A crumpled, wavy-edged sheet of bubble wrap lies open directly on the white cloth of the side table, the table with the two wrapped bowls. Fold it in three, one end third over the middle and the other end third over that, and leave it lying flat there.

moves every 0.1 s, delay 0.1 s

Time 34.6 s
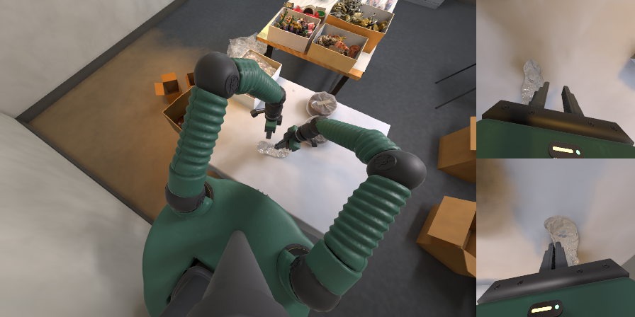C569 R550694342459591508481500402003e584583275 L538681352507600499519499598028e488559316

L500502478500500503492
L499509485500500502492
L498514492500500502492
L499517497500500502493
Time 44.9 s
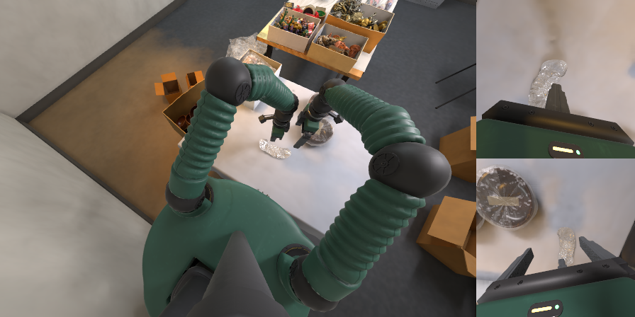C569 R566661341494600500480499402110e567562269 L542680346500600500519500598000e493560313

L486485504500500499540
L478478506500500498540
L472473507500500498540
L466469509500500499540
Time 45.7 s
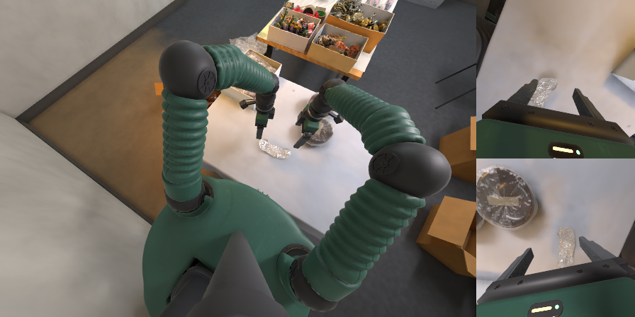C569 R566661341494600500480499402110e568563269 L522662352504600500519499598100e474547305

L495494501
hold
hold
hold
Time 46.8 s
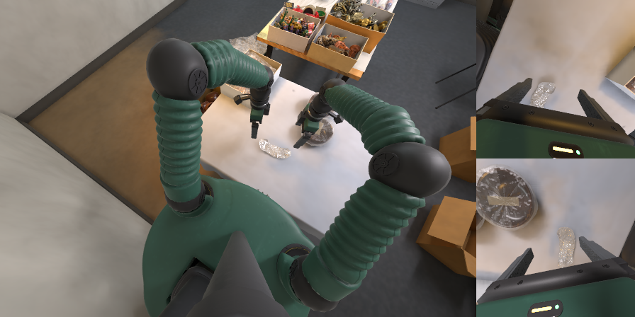C569 R566661341494600500480499402110e568563269 L519660353504600500519499598110e474547305

done
